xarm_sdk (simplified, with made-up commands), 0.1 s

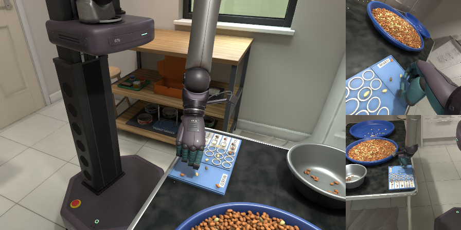R 476 -70 29, 1 -3 -100, 49 -87 3, 4, tips 17 34 106, 18 61 108, 6 44 74, -10 40 66, -21 39 60. Base. Camera 713 -513 486, -50 70 -51, 81 59 1
arm.set_servo_cartesian([476.1, -69.5, 29.3, 178.3, 0.2, 29.5])
arm.set_gripper_position(32)
arm.move_thumb(17.4, 33.6, 106.4)
arm.move_index(18.0, 60.8, 108.0)
arm.move_middle(6.3, 43.7, 74.2)
arm.move_ring(-9.8, 40.2, 66.2)
arm.move_little(-21.5, 39.4, 59.8)
base.move(0.0, 0.0, 0.0)

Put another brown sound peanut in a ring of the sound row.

arm.set_servo_cartesian([464.7, -95.8, 23.4, 178.2, 0.0, 13.0])
arm.set_gripper_position(31)
arm.move_thumb(17.4, 33.7, 106.4)
arm.move_index(17.9, 60.5, 107.9)
arm.move_middle(6.3, 43.9, 74.3)
arm.move_ring(-9.9, 40.4, 65.8)
arm.move_little(-21.2, 39.4, 59.5)
